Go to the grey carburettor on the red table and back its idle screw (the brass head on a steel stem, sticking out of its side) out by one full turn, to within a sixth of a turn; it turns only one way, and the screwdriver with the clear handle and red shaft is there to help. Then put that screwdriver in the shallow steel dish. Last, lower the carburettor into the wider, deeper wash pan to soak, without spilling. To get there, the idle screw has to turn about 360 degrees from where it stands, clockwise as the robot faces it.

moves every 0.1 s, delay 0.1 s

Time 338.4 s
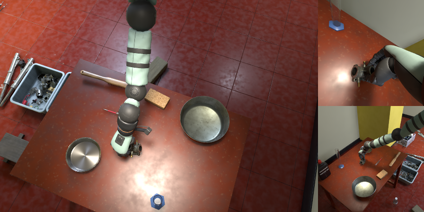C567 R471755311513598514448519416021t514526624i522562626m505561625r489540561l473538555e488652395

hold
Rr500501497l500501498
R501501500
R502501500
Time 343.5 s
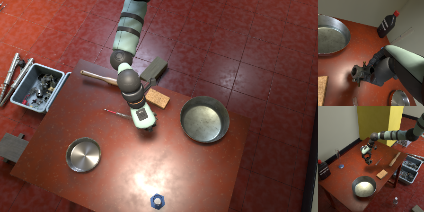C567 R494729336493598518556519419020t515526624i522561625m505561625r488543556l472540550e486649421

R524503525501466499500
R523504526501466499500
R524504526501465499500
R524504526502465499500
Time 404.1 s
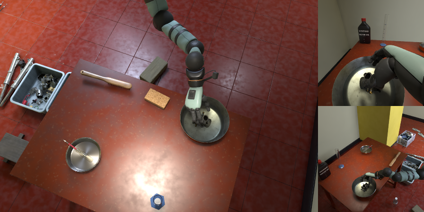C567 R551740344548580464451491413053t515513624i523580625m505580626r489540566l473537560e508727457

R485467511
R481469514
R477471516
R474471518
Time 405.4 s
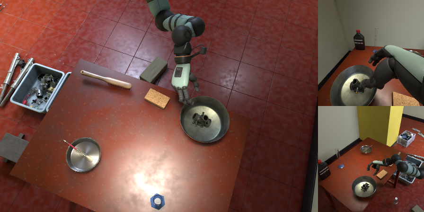C567 R537719355548580464451491413053t515513624i523580625m505580626r489540566l473537560e510723454

hold
hold
hold
hold
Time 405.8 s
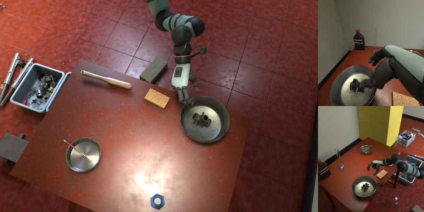C567 R537719355548580464451491413053t515513624i523580625m505580626r489540566l473537560e510723454

hold
hold
hold
hold
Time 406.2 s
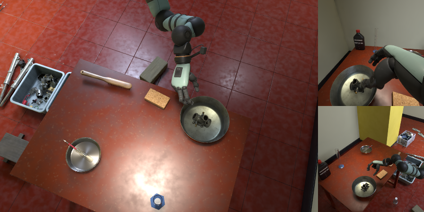C567 R537719355548580464451491413053t515513624i523580625m505580626r489540566l473537560e510723454

done
